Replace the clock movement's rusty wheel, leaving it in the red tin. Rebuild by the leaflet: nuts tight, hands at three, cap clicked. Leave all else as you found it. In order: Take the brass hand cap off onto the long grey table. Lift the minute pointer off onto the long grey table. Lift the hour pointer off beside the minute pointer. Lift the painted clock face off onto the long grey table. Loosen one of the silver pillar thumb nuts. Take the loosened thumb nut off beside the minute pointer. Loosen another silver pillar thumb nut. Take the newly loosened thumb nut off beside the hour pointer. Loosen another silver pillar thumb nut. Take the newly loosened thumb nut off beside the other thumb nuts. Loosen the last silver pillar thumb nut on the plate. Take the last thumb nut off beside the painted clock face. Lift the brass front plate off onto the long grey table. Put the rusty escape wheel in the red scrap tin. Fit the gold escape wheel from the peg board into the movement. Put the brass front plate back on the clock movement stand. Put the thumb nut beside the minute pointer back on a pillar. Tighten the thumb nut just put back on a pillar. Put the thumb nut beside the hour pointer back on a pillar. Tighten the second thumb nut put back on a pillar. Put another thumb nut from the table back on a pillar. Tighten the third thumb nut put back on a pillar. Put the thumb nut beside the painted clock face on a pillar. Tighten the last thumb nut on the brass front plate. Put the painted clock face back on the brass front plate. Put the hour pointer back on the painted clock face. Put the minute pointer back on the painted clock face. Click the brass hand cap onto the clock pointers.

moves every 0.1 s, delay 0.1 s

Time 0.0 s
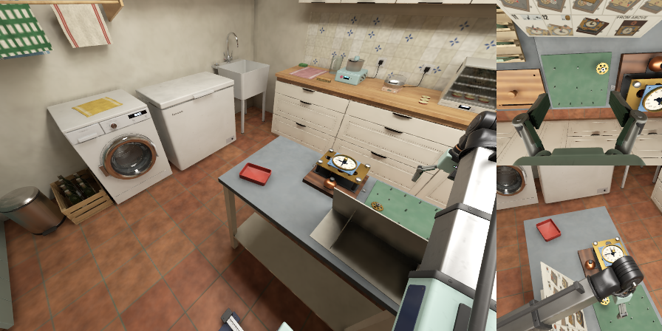C542 R655619353500600500426500568096e641572335 E543542

hold
R500499500
R500494500e500494500
R500488500e500488500
R500481500e500481500
R500476500e500476500
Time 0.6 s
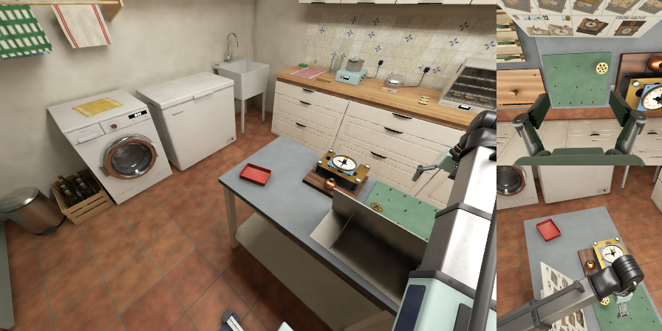C542 R655617353500600500426500568096e641569335 E543542

R500471500e500471500
R500469500e500469500
R500469500e501470500
R500473500e500473500
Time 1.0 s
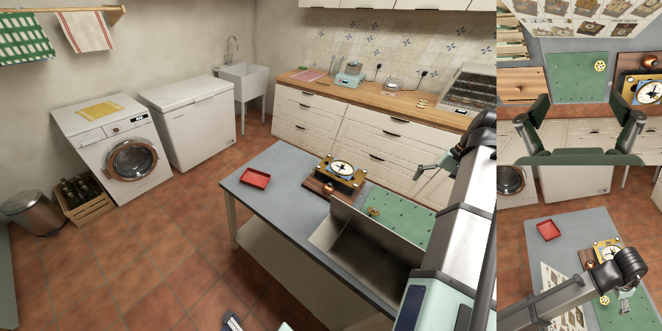C542 R653612358500600500425500567096e639564340 E543542

R500475500e500475500
R500476500e500476500
R500475500e500475500
R500474500e500474500
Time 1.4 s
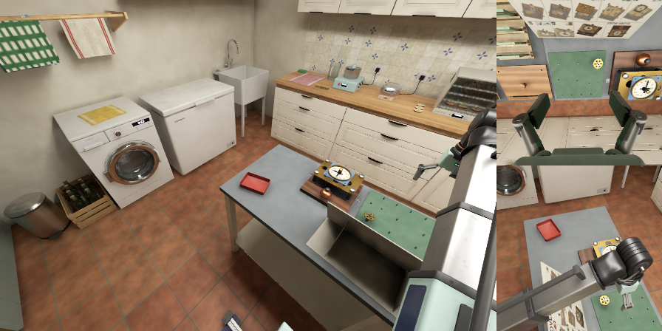C542 R654614354500600500426500568096e639566335 E543542

R500474500e500474500
R500474500e500474500
R500474500e500474500
R500473500e500473500
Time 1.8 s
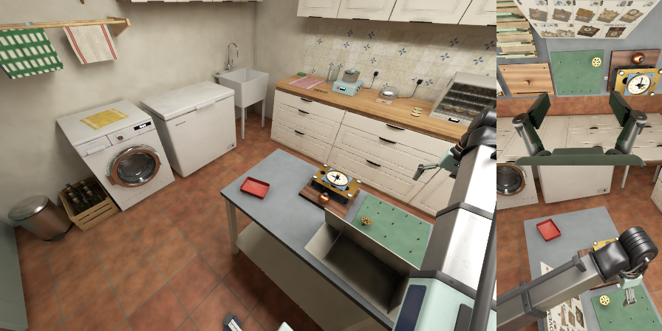C542 R654612349500600500427500568096e640563331 E543542

R500474500e500474500
R500474500e500474500
R500474500e500474500
R500476500e500475500
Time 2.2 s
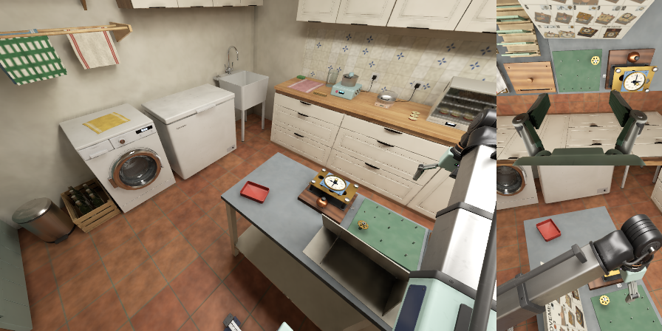C541 R656612355500600500427500568096e642563337 E543542

R500480500e500479500
R500487500
R500493500
hold
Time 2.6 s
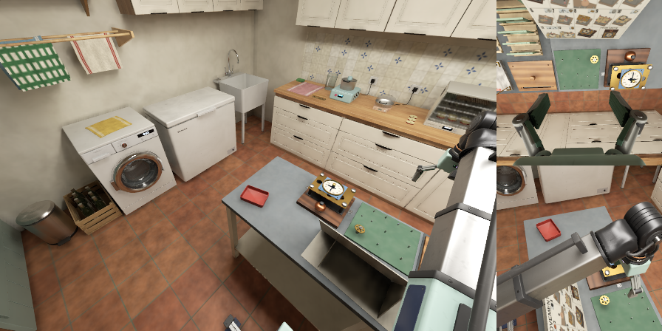C542 R651613347500600500428500569096e636565329 E543542

hold
hold
hold
B500501500
B500508500
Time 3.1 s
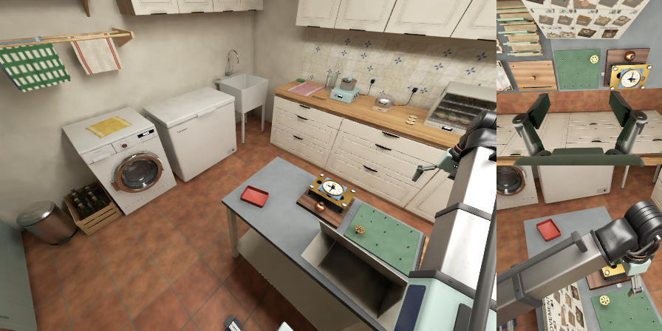C542 R655616352500600500427500568096e640568334 E543542

B500522500
B500537500
B500549500
B500555500
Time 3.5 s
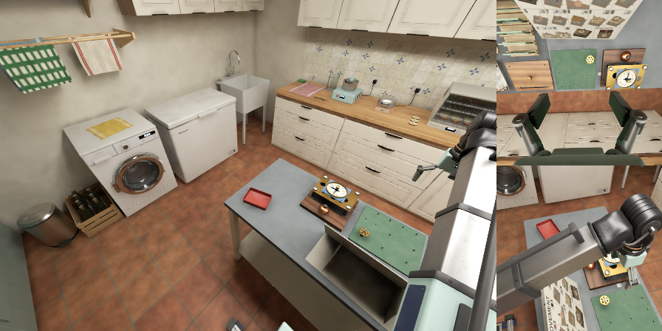C542 R651615350500600500428500569096e636567333 E543542

B500556500
B500552500
B500543500
B500531500
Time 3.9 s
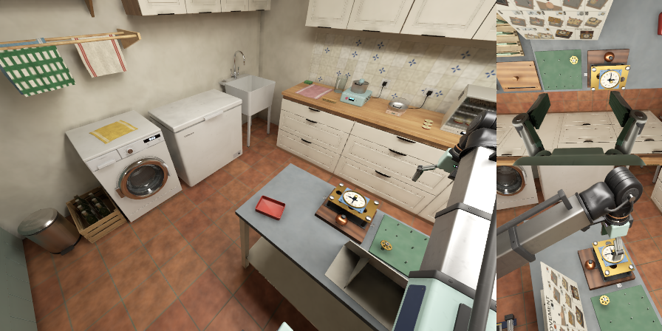C542 R648614351500600500428500569096e632566334 E543542

B500516500
hold
hold
hold
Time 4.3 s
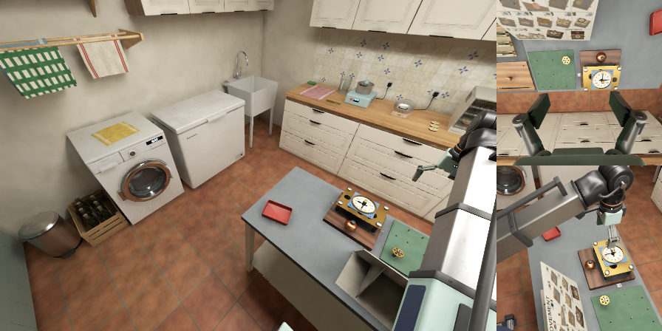C542 R656616352500600500427500568096e642569334 E543542

hold
hold
hold
E497500
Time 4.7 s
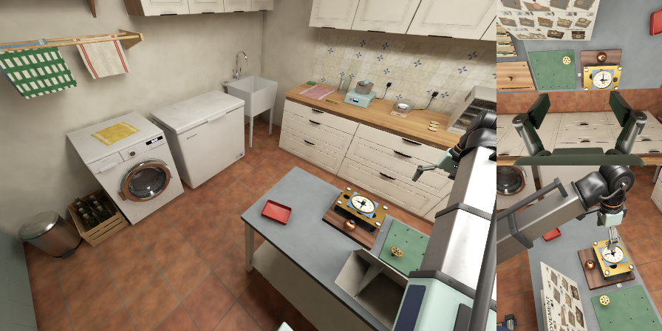C542 R653619356500600500427500568096e638571338 E543542

E480503
E450507
E416511
E390514
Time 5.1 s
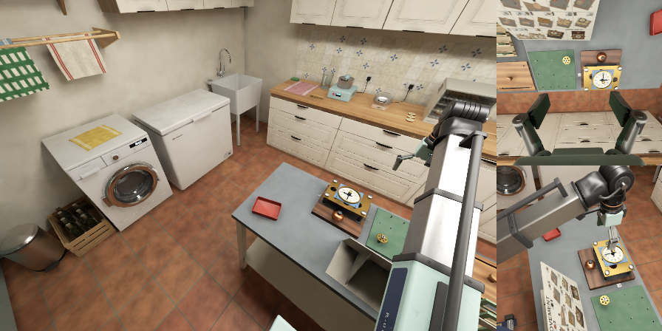C542 R643619368500600500422500562096e630571348 E536543

E378516
E382516
E403513
E437508
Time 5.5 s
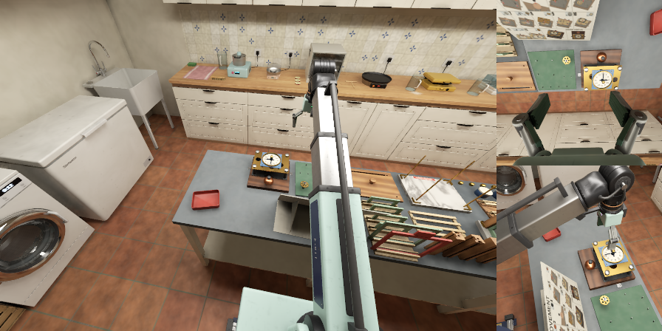C547 R567618411500600500402500518096e564570388 E507546

hold
hold
hold
hold
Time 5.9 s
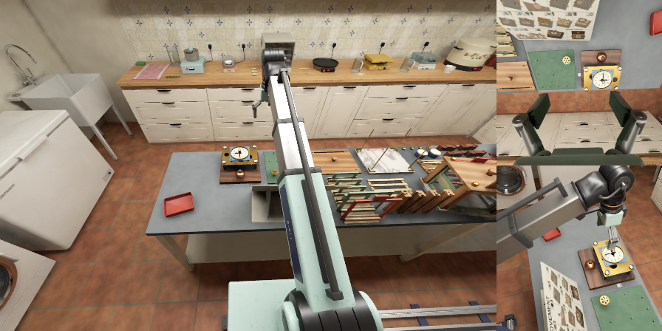C548 R524612430500600500400500496096e526564407 E498548

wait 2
R495509505500500500460
R489520510500500500460
R480535518500500500460
R473545523500500500460
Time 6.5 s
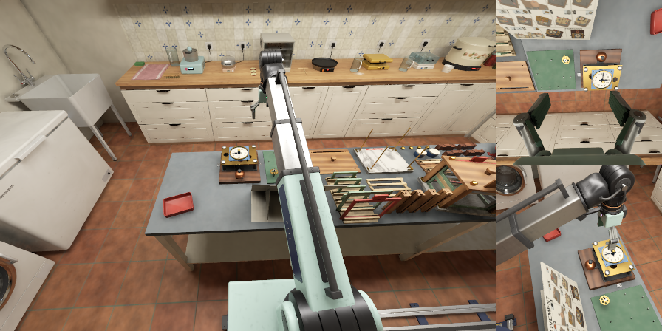C548 R521615432500600500400500496089e524567409 E498548

R469554527500500500466
R467557529
R466559530
R466559530
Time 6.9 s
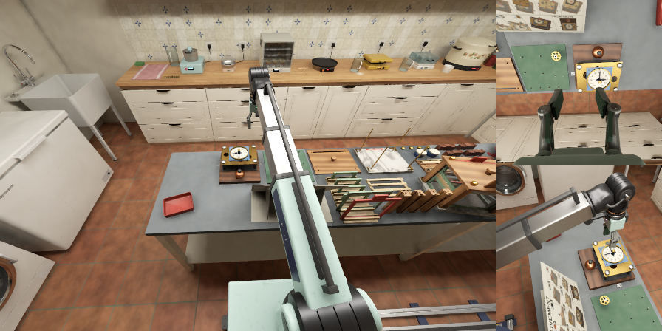C548 R511632441500600500400500496056e515582417 E498548

R466559530
R466559530
R468557529
R470553527
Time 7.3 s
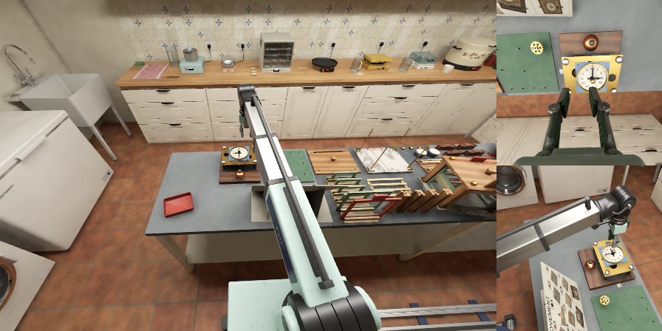C548 R498656453500600500400500496034e502605430 E498548

R476543522
R482531516
R489518509
hold
